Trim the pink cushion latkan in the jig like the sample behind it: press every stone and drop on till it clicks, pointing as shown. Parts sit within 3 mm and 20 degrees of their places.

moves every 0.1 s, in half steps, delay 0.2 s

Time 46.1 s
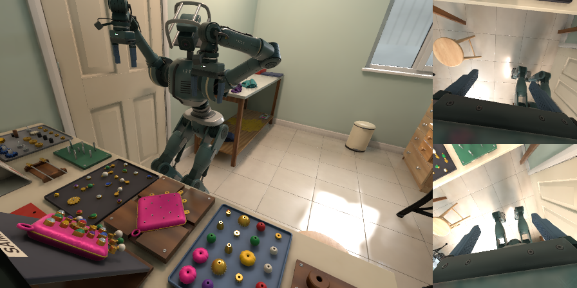C528 R405538491500600500419500559110e384497562 L495556442499600500420500560110e556517483

hold
R500494500 L500494500
R500480500e500482500 L500480500e500482500
R500464500e500464500 L500464500e500464500
R500452500e500454500 L500454500e500454500
R500450500e502456500 L500450500e498452502
R500452500e502458500 L500452500e498454502
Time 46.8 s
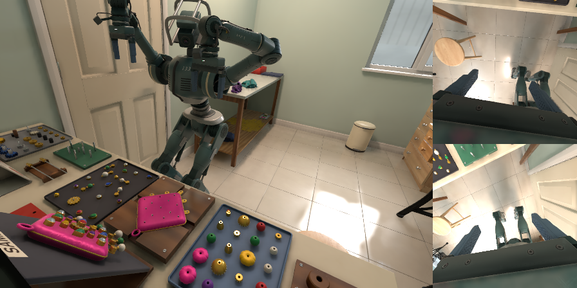C528 R405531491500600500419500559110e384491561 L495549442500600500420500560110e555511483

R500460500e500458500 L500460500e500460500
R500474500e496462502 L500474500e504468496
hold
R500500500
hold
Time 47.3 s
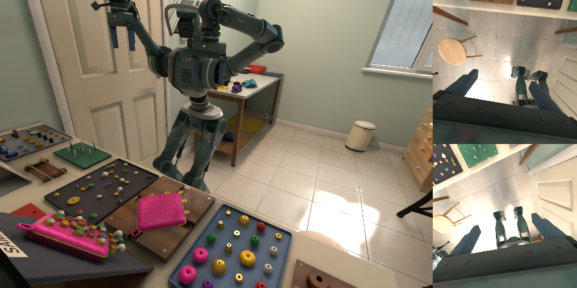C528 R405522491500600500419500559110e384482562 L495540442499600500420500560110e556501483

hold
hold
hold
B502503500
B505506501
B508510502
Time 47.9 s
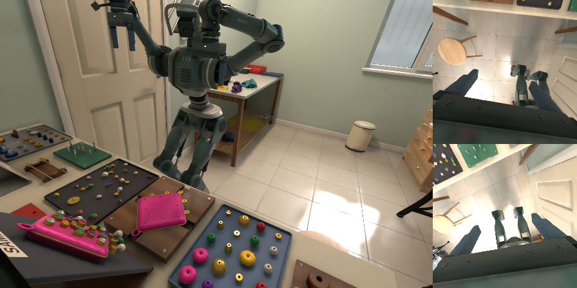C528 R405522491500600500419500559110e384482561 L495540442500600500420500560110e556502482

B510513502
B512517502
B515520503
B518523504
B520526504
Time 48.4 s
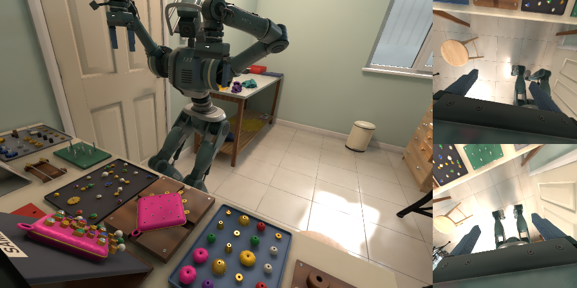C528 R408522481500600500419500559110e387482551 L499540433500600500420500560110e559502474

B522529504
B523531505
B525533506
B526535506
B528537505
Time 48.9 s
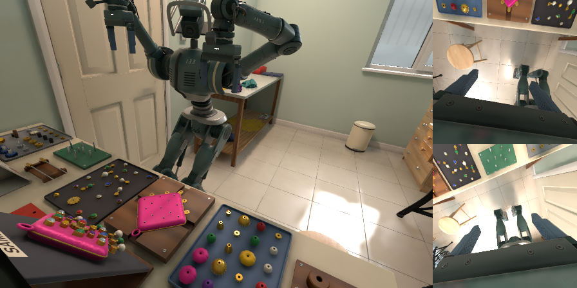C528 R415522461500600500418500557110e393482531 L507540415500600500419500558110e566502457

B529538505
B529539506
B530540506
B530540506
B530540506
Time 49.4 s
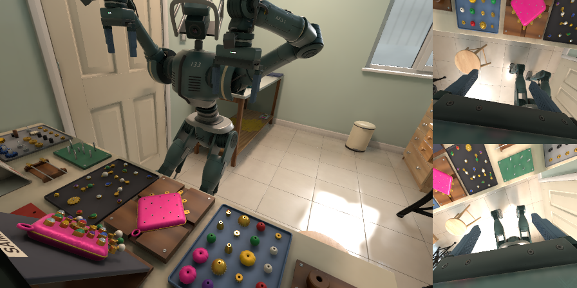C528 R425522436500600500417500555110e401482505 L517540391500600500417500556110e576502434

B530539507
B529539506
B528538506
B527536505
B526534505
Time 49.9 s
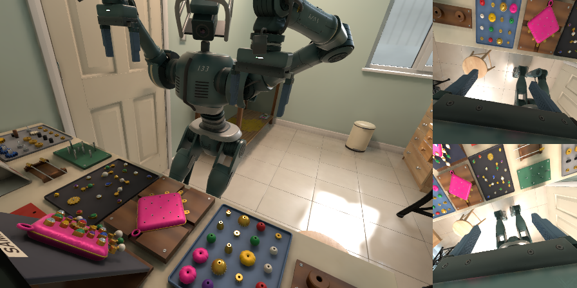C528 R436522409500600501415500553110e410482478 L529540367500600500416500555110e587502412

B525532505
B523531505
B521528505
B519525504
B517522503
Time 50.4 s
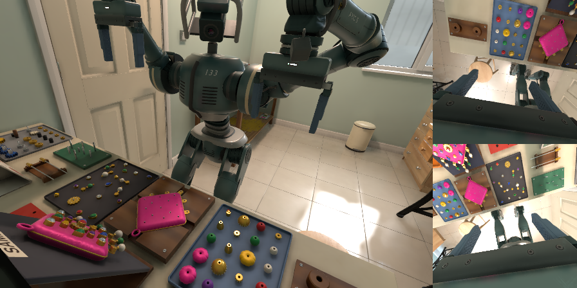C528 R445522388500600501414500552110e418482457 L539540348499600500415500553110e596502394

B514519503
B512516503
B509512502
B507509501
B504505501
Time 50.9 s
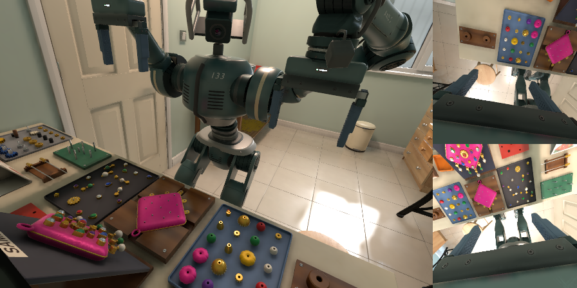C528 R450522376500600501414500551110e423482445 L545540337499600500415500552110e601502383

hold
hold
hold
hold
hold
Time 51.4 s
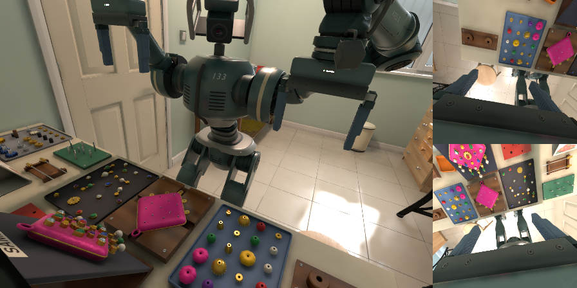C528 R451522375500600500414500551110e423482443 L545540336500600500415500552110e602502382

R494512504
R487528509
R475552517
R467574524
R458598532e446516531
R452614535e444520533
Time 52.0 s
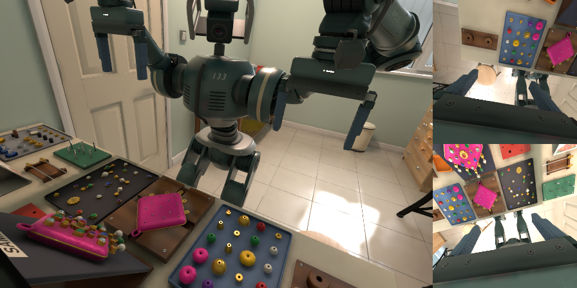C528 R447530377500600500414500551110e416484446 L545540336499600500415500552110e602502382

R450624537e442528529
R450630537e445534521
R456628536e451536511
R462618530e448550501
R473604521e456552494
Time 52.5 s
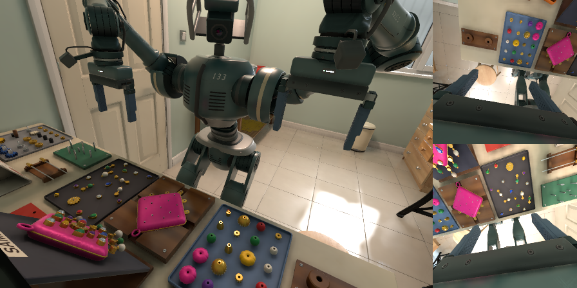C528 R434562387500600500414500551110e401491453 L545540336499600500415500552110e602502382

R483586513e465548488
R494560506e473542488
R498538502
R500518500
R500504500
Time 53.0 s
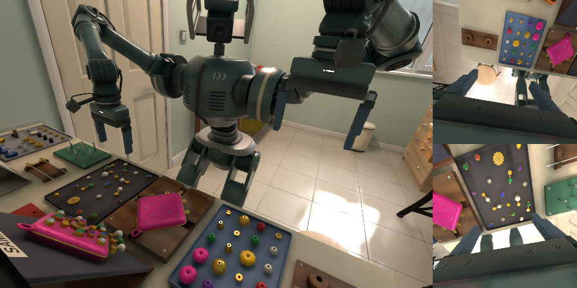C528 R429585391500600500414500551110e393503450 L545540336499600500415500552110e602502382

hold
hold
hold
L498506500500500502500
L498514498502498506500
L496526496503496510500
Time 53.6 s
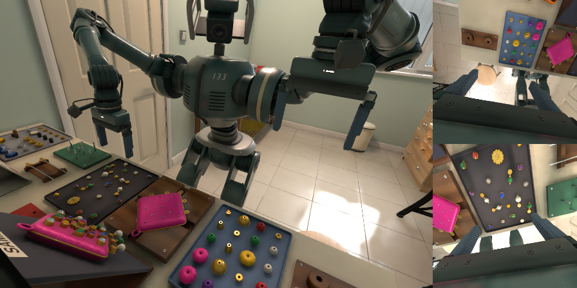C528 R429586391500600500414500551110e393503450 L545540336499600500415499552110e602502382

L492536494505496516500e514526495
L488546493507496520500e518532493
L482554495509494525500e523542491
L476564497510492529500e525554489
L470570498512492533500e525562491
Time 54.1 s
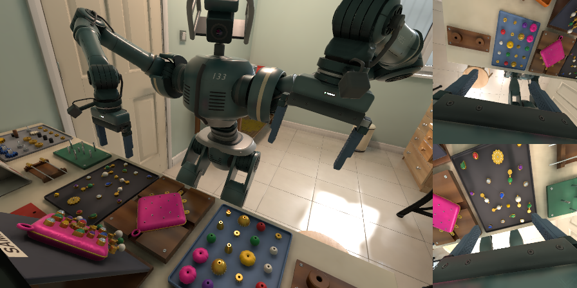C528 R429586391500600500414500551110e393503450 L542551334483599505414483548110e607510380

L462574502514490535500e525572491
L454576507516488539500e523580491
L445578513520486541500e522590493
L439574515520486541500e516596493
L441568513518488539500e510602495
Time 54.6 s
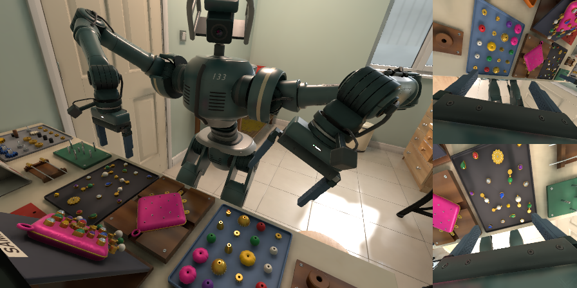C528 R429586391500600500414500551110e393503450 L531571335451586515421449535110e613530378

L448560507516492535500e502602494
L454552501511498527500e489602489
L454546495505506518500e475590481
L454542497501512512500e465574474
L448536499500516508500e456562468
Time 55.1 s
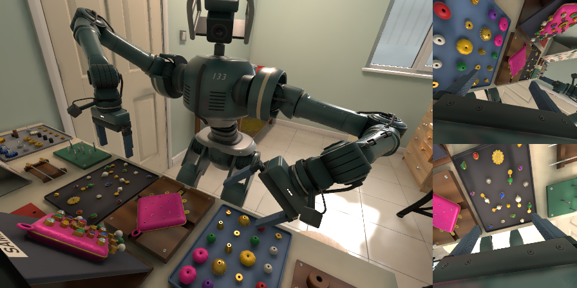C528 R429586391500600500414500551110e393503450 L517586337429566523438425524110e611556375

L444532503498520504500e448554463
L436528506494524500500e440544457
L427522510492526498500e433532452
L423516512490530497500e427522450
L425512514486530495500e425510452
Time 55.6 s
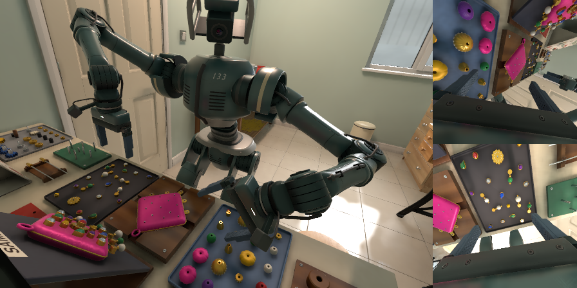C528 R429586391500600500414500551110e393503450 L500594338433565535447425538110e597570365

L427508516484530491500e422500454
L429504516483532489500e422488456
L433502514479532489500e420478458
L439498511477530487500e424468462
L447494509477526485500e428464468
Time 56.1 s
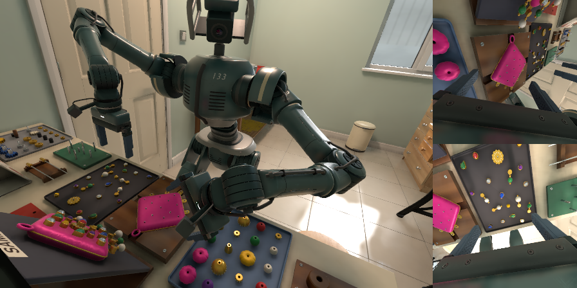C528 R429586391500600500414500551110e393503450 L481596342450576542456436564110e575569352

L454492505475524485500e433464474
L462492502475522487500e439460479
L468490498477520487500e445458483
L472488496477518487500e451458487
L476488495479514487500e458462492
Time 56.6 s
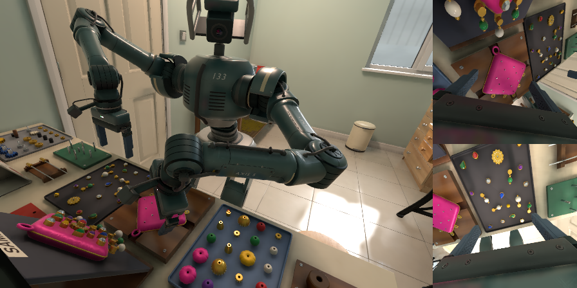C528 R429586391500600500414500551110e393503450 L469594343470590532465459584110e558558345

L482490493481512489500e464464494
L488490493484510491500e472470496
L492492494488506493500e480480499
L494494496492504496500e486486499
L496498498494502496500
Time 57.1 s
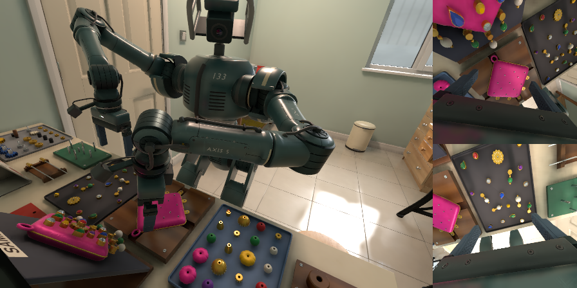C528 R429586391500600500414500551110e393503450 L465591342482596519471476593110e549550344

hold
hold
hold
R498502500500510500460 L500500500500500500460
R496506502500522500460 L500500500502498500460
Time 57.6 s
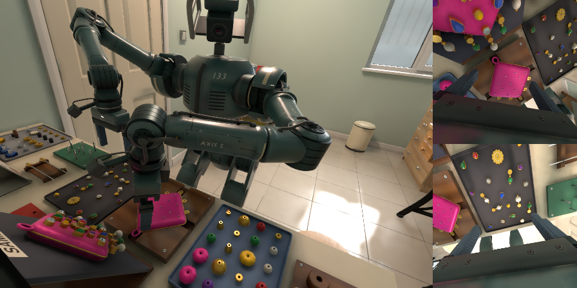C528 R429586391500600500414500551110e393503450 L464591341484597516472479594110e548548344

R494510504500542500460e490514503 L500500500502496502460
R494512504500562500460e490516503 L500500500502494502460
R490516505500582500460e486520505 L500500500502492500460
R488518505500594500460e488516505 L500498500504490500460
R488522507500604500460e486520505 L500500500504488502460
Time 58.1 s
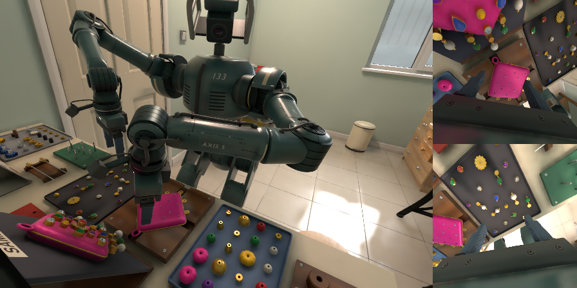C528 R428589392500600500446500584072e391506450 L464591342482597517468478592073e548549344

R488524507500610500460e484522507 L500500500504488502460
R486522507500614500464e486520505 L500500500504488500460
R486522507500614500500e486520507 L500500500506488500460
R486522507500614500500e488518507 L500500500506488500463
R486524507500614500500e486526507 L500500500504488502500
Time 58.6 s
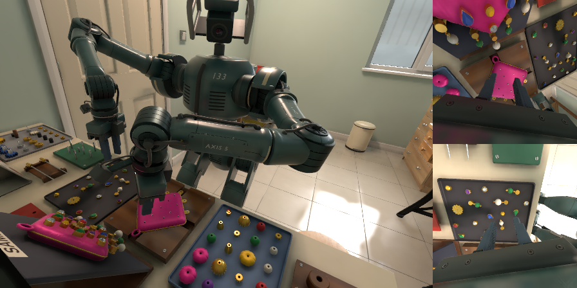C528 R424595393500600500541500591027e387511452 L464591342479596519458474587028e550550344

R486522507500614502500e488520507 L500500500504488502500
R488524507500614502500e488522507 L500504500504488500500
R488522505498610500500e487520509 L500508500504488500500
R488522507498602500500e489516509 L500514500504488500500
R488520505500590500500e488524507 L502518500504490500500
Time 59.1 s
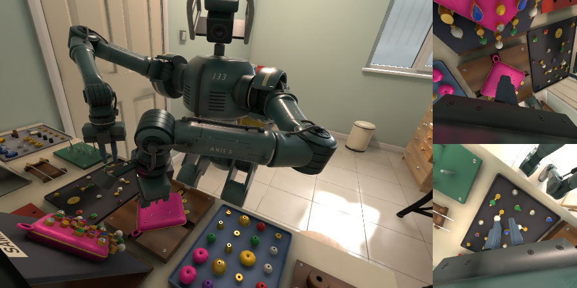C528 R420601395500600500599500511018e384517454 L464591342476595520449470581000e551551344

R492520506500574500500e492524502 L502522500504492500500
R494518502500554500500 L500522500
R496516502500534500500 L500522502502498500500
R498510500500516500500 L500516500
R498506500 L500510500
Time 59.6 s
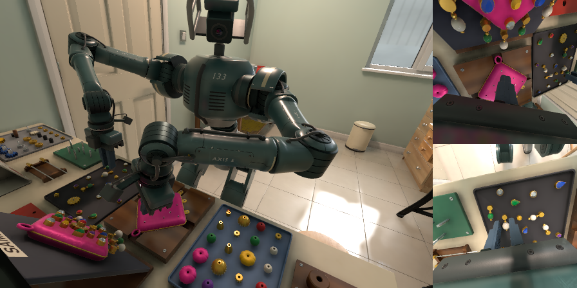C528 R418606396500600500588500453018e382521455 L464597342475594522444467577000e552553344

hold
L500502500
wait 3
R502506502
R504512502
R504520502
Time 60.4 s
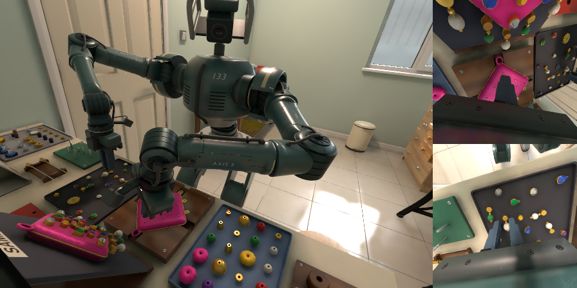C528 R418607396500600500587500451018e382522454 L464598342474594522444467576000e553554344

R502526500
R500524500
R500516500
R500508500
Re498510500
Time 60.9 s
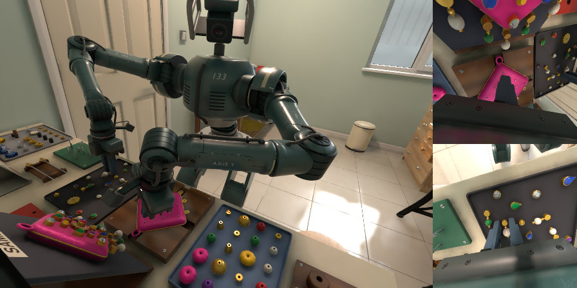C528 R419612396500600500587500451018e382524453 L464598342474594522444467576000e553554344

hold
R500500500
hold
R500500500500500500482
R500502500
hold
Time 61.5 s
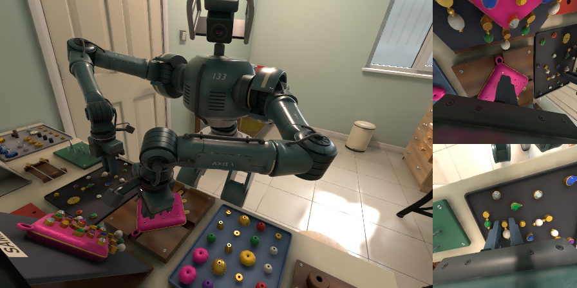C528 R419613396500600500587500451018e381525453 L464598342474594522444467576000e553554344

hold
hold
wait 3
R500488500 L498504500500498500500
R500474500500498500500 L498510500498498500500
R500462500500490500500 L496516502
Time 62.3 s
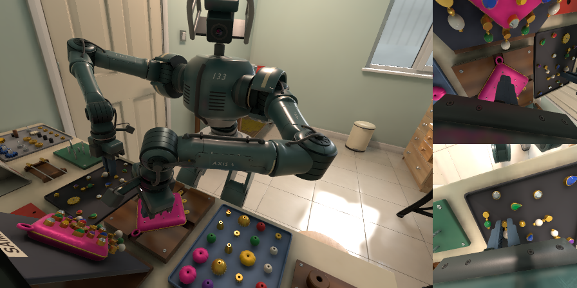C528 R419612396500600500587500451011e381525453 L464598342474594522444467576000e553554344

R500460500500478500500 L496522502
R500462500500458500500 L494524500
R500468498500438500500 L494524500
R506476498500418500500 L496518500
R514484495500406500500e502498494 L498512500
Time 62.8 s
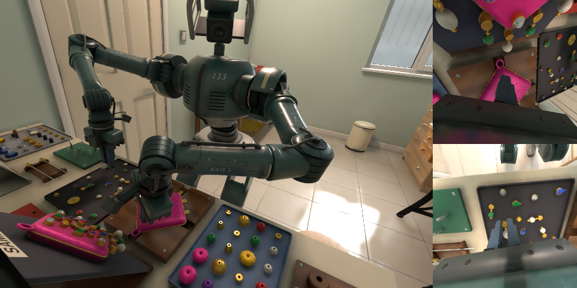C528 R419603396500600500598500479011e381522456 L463604342474594521444468576000e551557345

R529492490500396500500e509498478 L500508500
R545494482500390500500e514498465 L500508500
R563496477502386500500 L500512500
R576494472500386500500 L500514500
R586494469500386500500 L500516500
